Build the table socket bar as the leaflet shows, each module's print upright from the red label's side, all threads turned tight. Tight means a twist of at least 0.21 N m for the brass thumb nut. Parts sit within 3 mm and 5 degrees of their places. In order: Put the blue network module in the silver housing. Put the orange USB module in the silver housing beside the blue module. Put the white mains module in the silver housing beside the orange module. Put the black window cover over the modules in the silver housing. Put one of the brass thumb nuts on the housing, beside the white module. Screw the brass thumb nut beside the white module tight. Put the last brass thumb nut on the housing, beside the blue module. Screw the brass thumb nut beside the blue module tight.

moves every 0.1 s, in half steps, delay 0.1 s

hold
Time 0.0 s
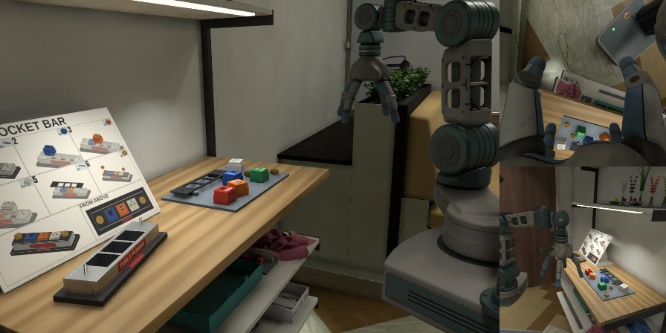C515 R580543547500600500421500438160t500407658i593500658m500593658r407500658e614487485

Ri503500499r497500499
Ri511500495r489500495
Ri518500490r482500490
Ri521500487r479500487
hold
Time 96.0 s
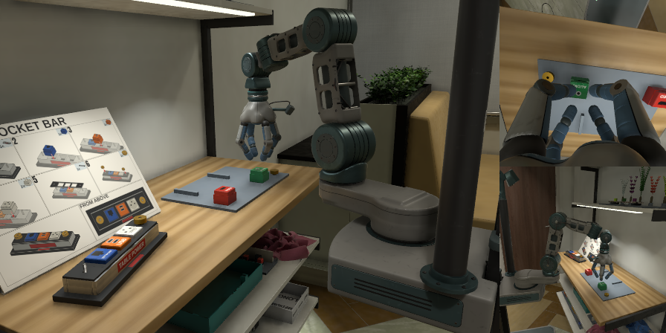C515 R505573560500600500413500451039t500471657i529500657m500529657r472500657e545488503

R546518570502458501500
R530512545503474500500
R515506520
hold
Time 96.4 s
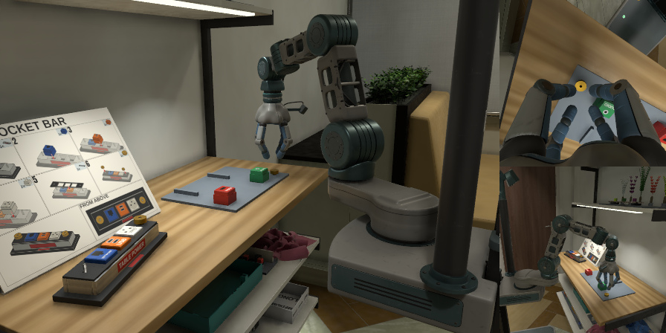C515 R515576575500600500433500426039t500471657i529500657m500529657r472500657e548490515

R498500499
R498500499500500500500
hold
R500498500
hold
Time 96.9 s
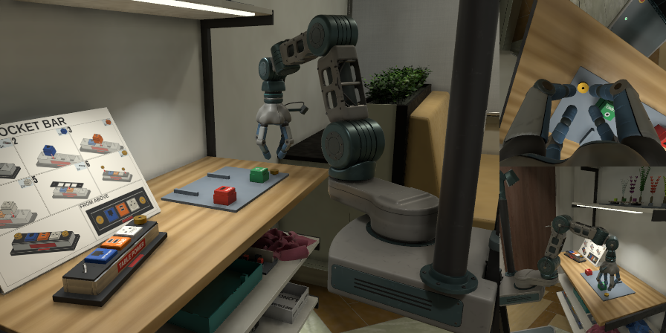C515 R516576576500600500434500425039t500471657i529500657m500529657r472500657e548490515

R500510500
R500530500
R500546500
R501552498
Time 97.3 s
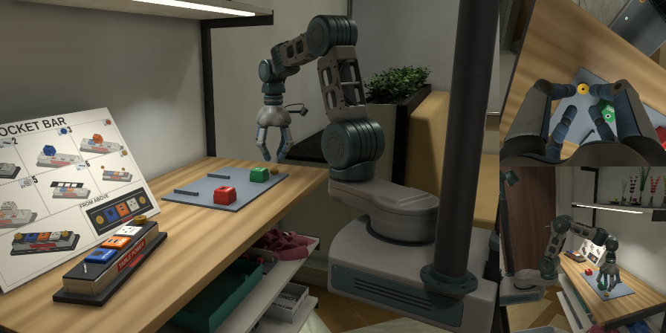C515 R516579576500600500434500425039t500471657i529500657m500529657r472500657e548490516

R501548498
R500536500
R500522500
R500510500
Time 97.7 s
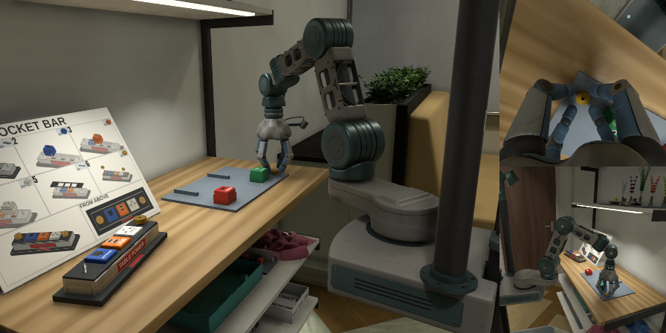C515 R516589576500600500434500425039t500471657i529500657m500529657r472500657e546492519

hold
hold
hold
Rt500504500i495500500m500495500r505500500
hold
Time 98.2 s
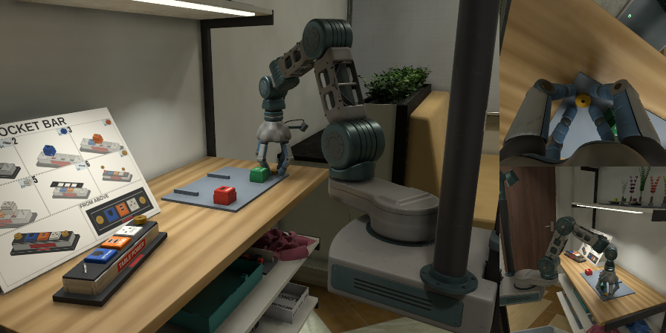C515 R516590576500600500434500425039t500471657i529500657m500529657r472500657e546492519

Rt500504500i495500500r505500500
Rt500504500i495500500m500495500r505500500
Rt500504500i496500500m500495500r504500500
Rt500504500m500496500
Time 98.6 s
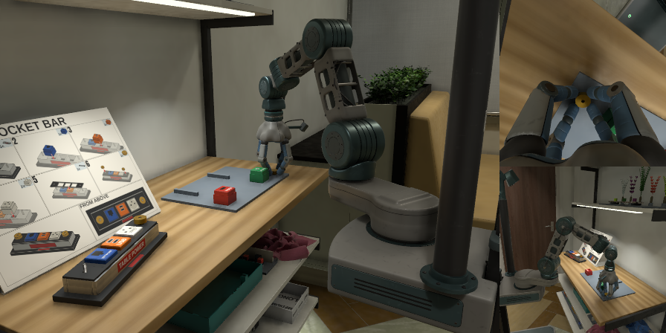C515 R516590576500600500434500425028t500476657i523500658m500523657r478500658e546492519

Rt500504498i492500497m500493497r508500497
Rt500508496i485500493m500487493r514500493
R500486500i486500493
R500464500t500506497i488500494m500489495r511500494
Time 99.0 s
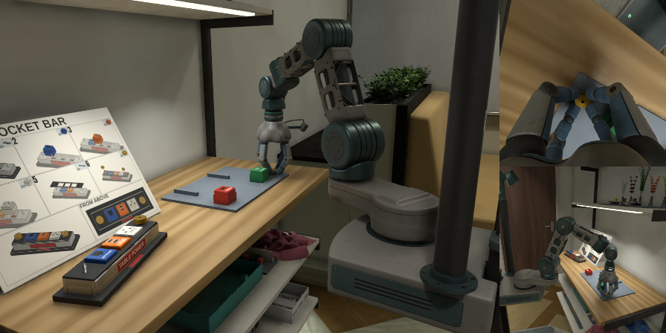C515 R516590576500600500434500425021t500479656i520500657m500520657r480500657e546492519

R500444500t500506497i487500494m500489495r512500494
R500434500t500507497r513500494
R500444500t500508496i485500492m500486493r515500493
R500472500t500510495i482500490m500484491r517500491
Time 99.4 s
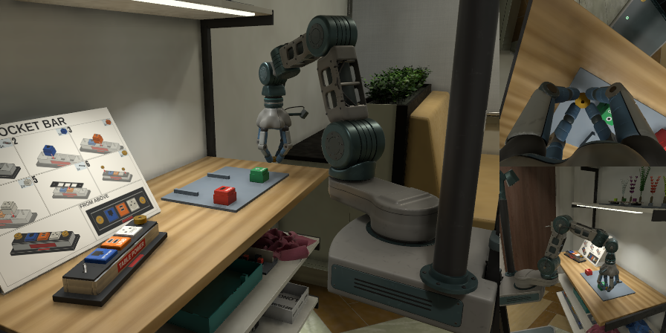C515 R516578576500600501434500425021t500480656i520500657m500520657r480500657e548490515

Rt500511495i480500489m500481490r519500490
Rt500512494i479500488m500480489r521500488
Ri478500488m500479489r522500488
R494492485500496500500
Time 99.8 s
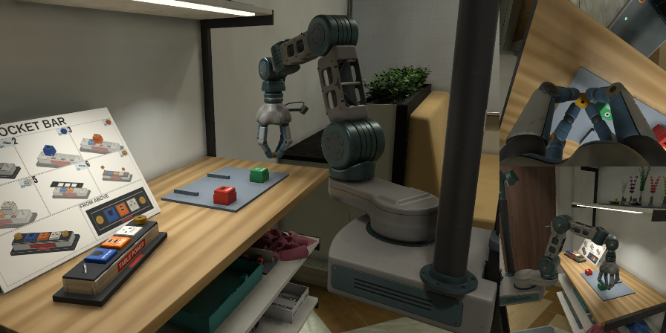C515 R516576576500600500434500425020t500480656i520500657m500519656r481500656e548490515

R479478460500490500500t500512494
R463472429500482500500i478500487m500479488
R450480403500474500500e493486432
R444492391500468500500
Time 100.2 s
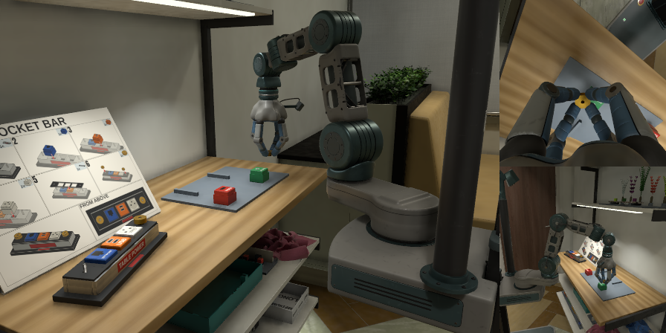C515 R510572565500600501441500419020t500480656i520500657m500519656r481500656e549488509

R440496387498464499500
R442498387498460499500
R442498387498456499500
R442498387500454500500
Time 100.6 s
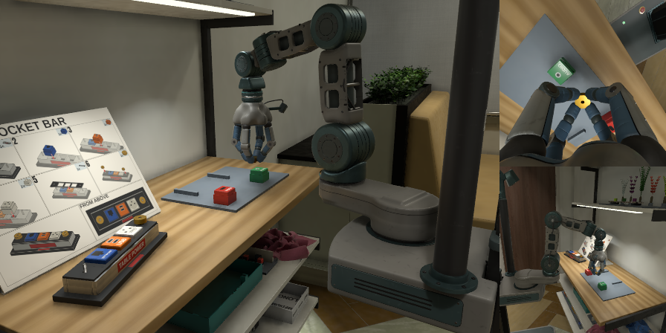C515 R498572541500600501465501406020t500480656i520500656m500519656r481500656e548486495

R441498388499454502500
R441500388497452500500
R442500387498452499500i477500487r523500487
R441500385500450500500
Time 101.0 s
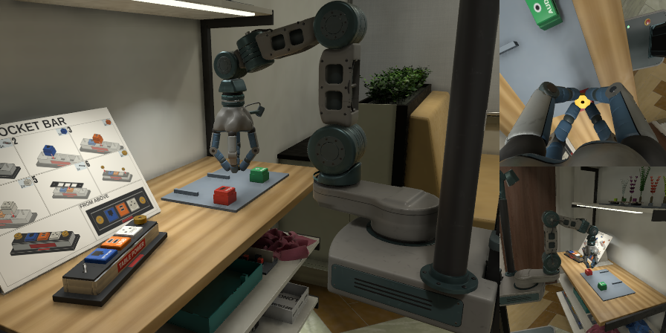C515 R485571517500600501500501400020t500480656i520500656m500519656r481500656e548486486

R441500385499448502500
R441500388497448500500
R441500388498448499500
R441500388500448500500
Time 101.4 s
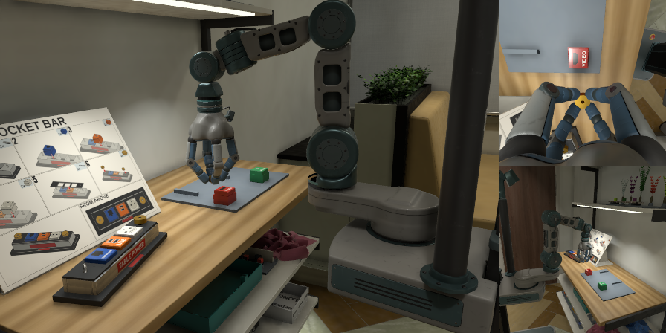C515 R473571493500600500537500407020t500480656i520500657m500519656r481500656e542486481

R441500388499448502500
R441498388499450502500
R441500388499450502500
R442500387499450502500
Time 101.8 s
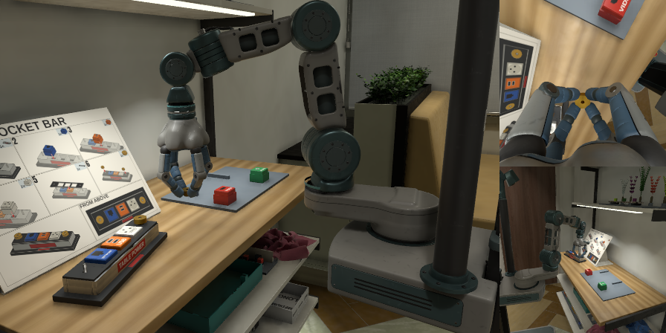C515 R460571469500600501569500427020t500480656i520500657m500519656r481500656e531487475

R442500387499452502500
R441500388500454500500
R441500388500454500500
R441502388499456502500
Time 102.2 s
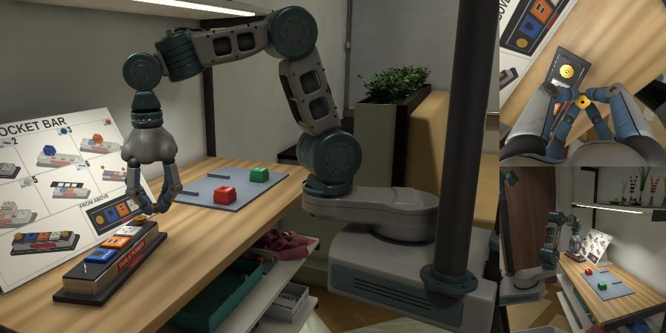C515 R448571445501600501590500456020t500480656i520500657m500519656r481500656e517490465

R441504388499460502500
R443506389499464502500
R444510391499466502500
R451514404499472502500
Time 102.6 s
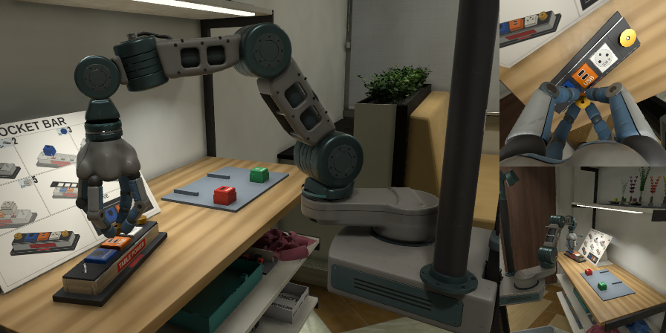C515 R435572421501600501599499484020t500480656i520500657m500519656r481500656e503498450

R459516423499480502500
R472512452499488502500
R488504480499494502500
hold
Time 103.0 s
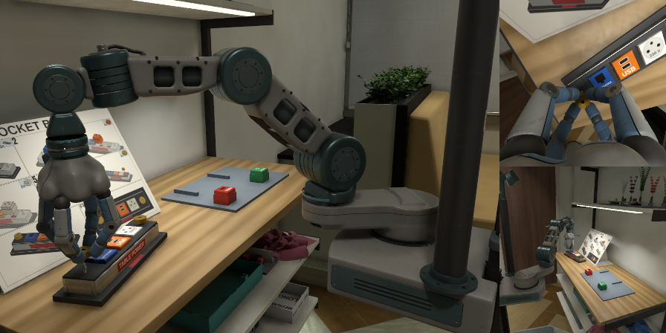C515 R428576407501600500600499498020t500480656i520500657m500519656r481500656e493508438

hold
hold
R500506500499488502500
R503512500499476502500
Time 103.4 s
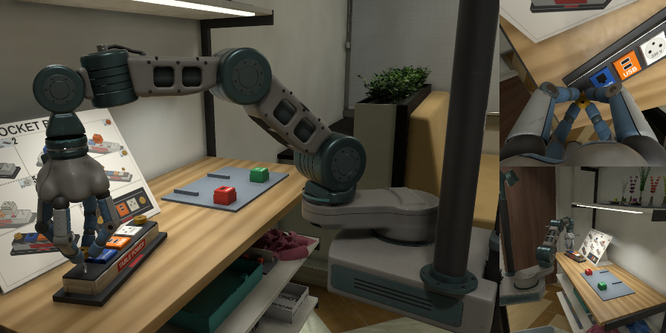C515 R428575407500600500600500499020t500480656i520500657m500519656r481500656e493509437

R503512500500472500500
R500510500500472500500
R500512500500482500500
R500512503
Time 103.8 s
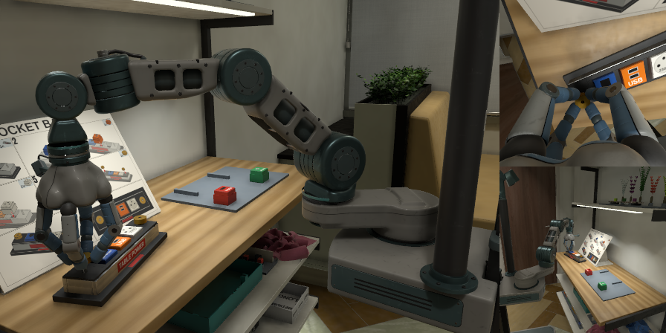C515 R428578407500600500598500518020t500480656i520500657m500519656r481500656e493509438

R500512500
R500512500
R500508500
hold
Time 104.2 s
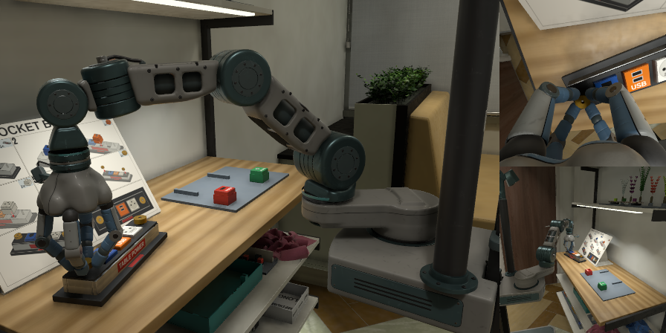C515 R428580407500600500598500519020t500480656i520500656m500519656r481500656e493509438

hold
R499504502500550500500
R499504502500600500500
R499504502500622500500
R499504502500624500500
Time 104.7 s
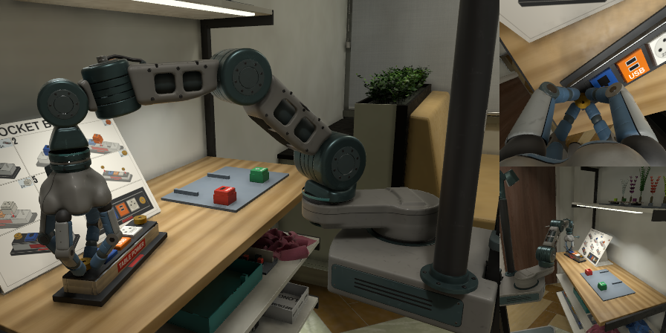C515 R428580407500600500599500485020t500480656i520500656m500519656r481500656e493509438

R499504502500624500500
R499504502500624500500
R499504502500626500500e504494483
R499504502500626500500
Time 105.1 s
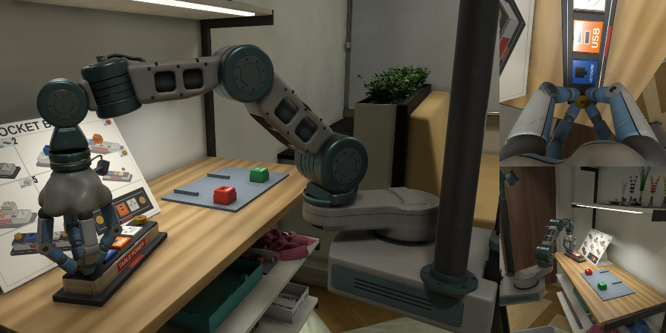C515 R428581407499600500551500414020t500480656i520500656m500519656r481500656e494507436

R499504502500624500500
R499504502498624499500
R499504502498624499500
R499504502500624500500
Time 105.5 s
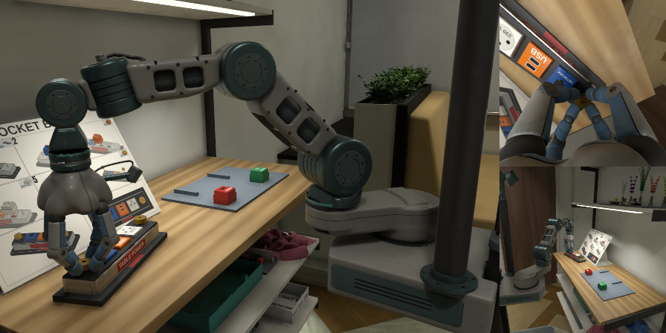C515 R428581407499600500464499407020t500480656i520500656m500519656r481500656e495506433

R499504502500626500500
R500504503500626500500
R499504502498624499500
R500504500498624499500
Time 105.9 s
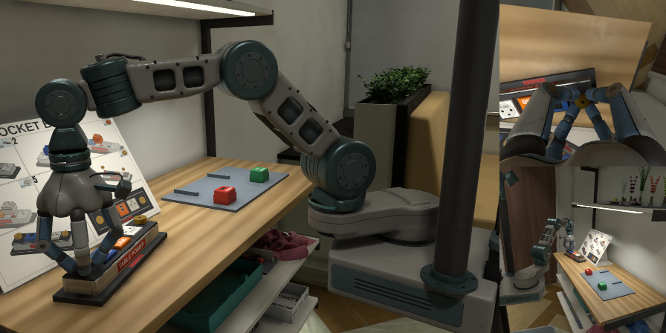C515 R428581407499600500405499470020t500480656i520500657m500519656r481500656e496506431

R500504500500624500500
R500504500500624500500e505504481
R500504500500624500500i476500486r524500486
R500504500500624500500
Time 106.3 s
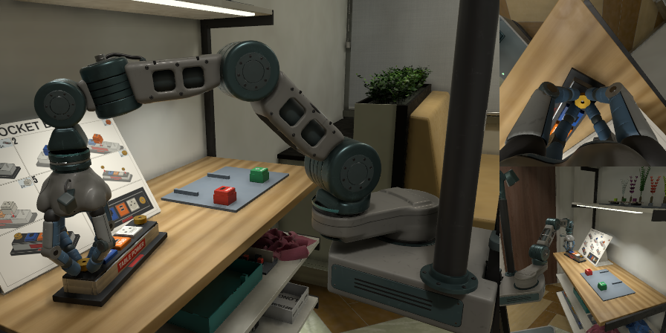C515 R428581407499600500417499556020t500480656i520500656m500519656r481500656e497506428

R500504500500624500500
R500504500500624500500
R499504502500624500500
R499504502499626502500
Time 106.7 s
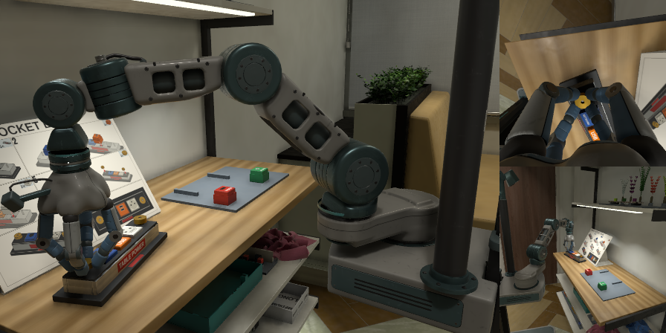C515 R428581407500600500491500600020t500480656i520500656m500519656r481500656e497507426

R499504502499626502500
R499504502500616500500
R497504500500574500500
R499504502500530500500m499478487
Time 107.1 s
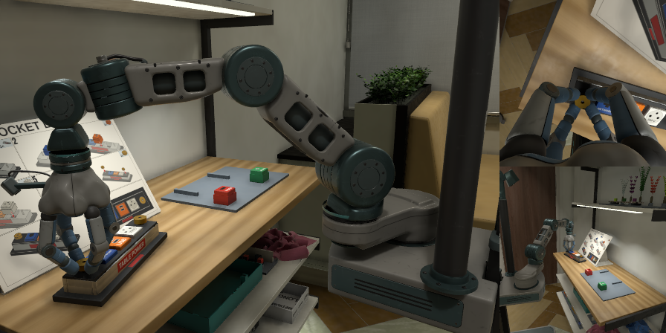C515 R428581407500600500571500570020t500480656i519500656m500519656r481500656e498508424

hold
hold
R497500500t500509496i482500490m499483491r518500490
R497496500t500503499i494500497m500494498r506500497
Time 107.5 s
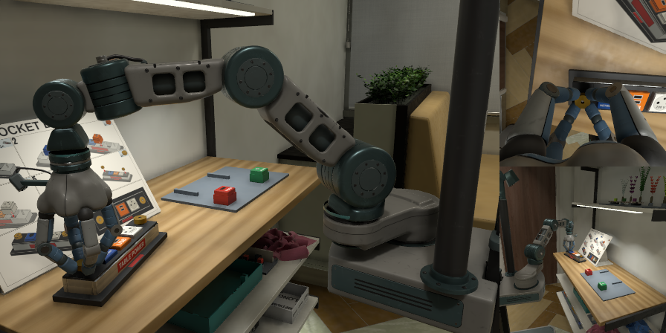C515 R428581407500600500580500561020t500480656i520500656m500519656r481500656e498508424

R499488502t500499500i501500500m500501500r499500500
R499480502500492500500t500497500i503500500m500503500r497500500
R499480502499452502500t500497500i503500500r497500500
R500492500500408500500t500498500
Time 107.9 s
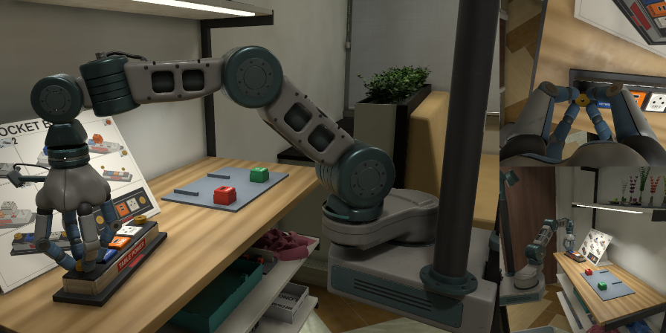C515 R428578407500600500576500565024t500478656i521500657m500521657r478500657e498508424

R500500500500386500500t500498500i504500500m500504500r497500500e497498503
R500500500500382500500t500498501m500504501r497500501
R502500501500382500500t500497501i503500501m500504501r497500501
R502500501500382500500
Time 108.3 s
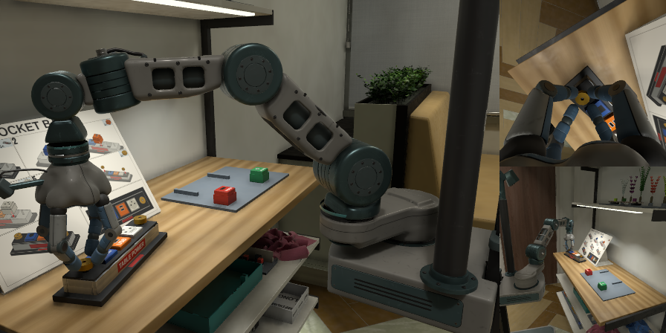C515 R428578407499600500504500600031t500475656i525500657m500525657r475500657e498507425

R500500500500382500500
R500500500500382500500r499500500
R500500500500382500500
R500500500500382500500
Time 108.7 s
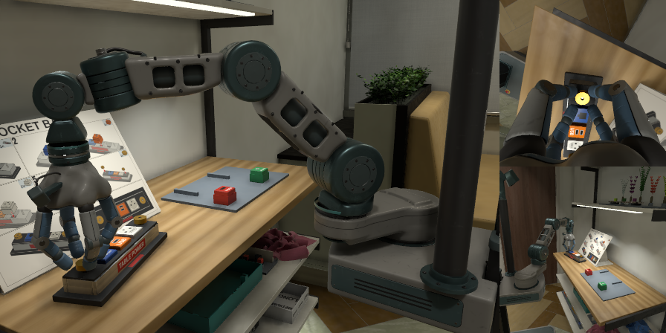C515 R428578407499600500427500568034t500473657i527500658m500526657r474500658e497506428

R500500500500382500500
R502500501501382498500
R502500501501380498500
R500500500500380500500
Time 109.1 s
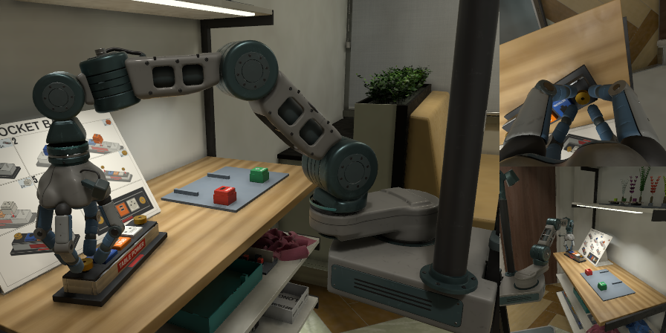C515 R428578407500600500401500488034t500473657i527500658m500526657r473500658e496506430

R500500500500382500500
R500500500500382500500
R500500500500382500500
R499500502500382500500
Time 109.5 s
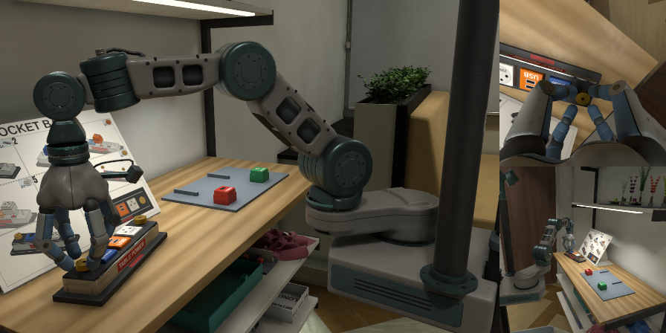C515 R428578407500600500445500416034t500473657i527500658m500526657r473500658e495506433

R500500500500382500500
R500500500500382500500e500500503
R500498500500382500500
R501498498500382500500
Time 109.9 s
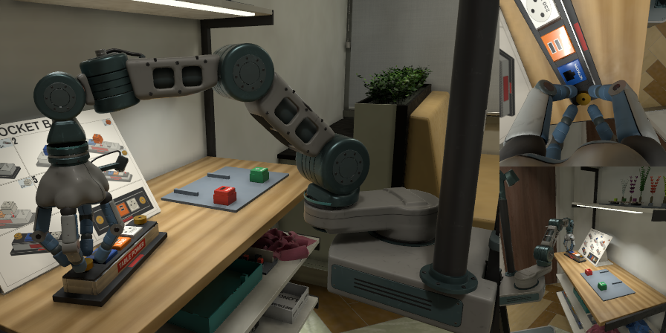C515 R428578407500600500528500404034t500473657i527500658m500526657r473500658e494507435

R500500503500382500500
R500500503500382500500
R501500498500382500500
R501500498500390500500
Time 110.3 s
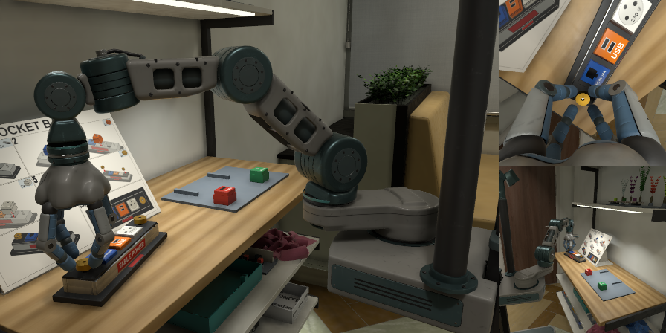C515 R428578407500600500591500459034t500473657i527500658m500526657r473500658e494508437

R500500500500430500500
R499500502499472502500
hold
hold
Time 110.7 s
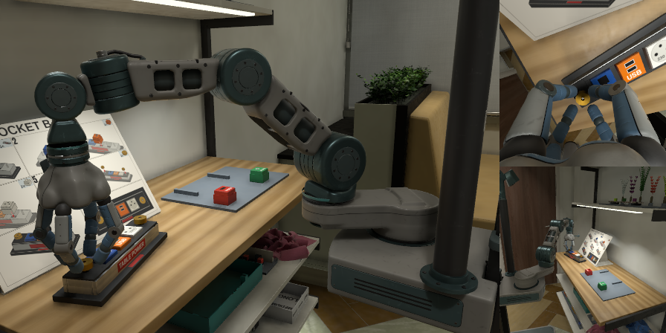C515 R428578407500600500600500501034t500473657i527500658m500526657r473500658e493509438

R500506500t500504500i494500500m500495500r505500500
R500514500
R502512501t500504500i494500500r505500500
R502504501500508500500t500499500i498500499m500499499r501500499
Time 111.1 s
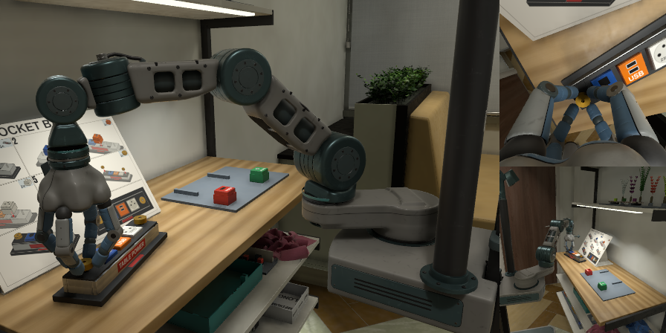C515 R428580407500600500600500501027t500477657i522500658m500523657r477500658e493509438

R500500500500548500500t500504498i492500496m500493496r508500496
R500500500500592500500t500509496i485500492m500485493r516500492
R500500500500614500500t500515493i477500487m500477488r524500487
R500498500500620500500t500517491i471500482m500472483r529500482
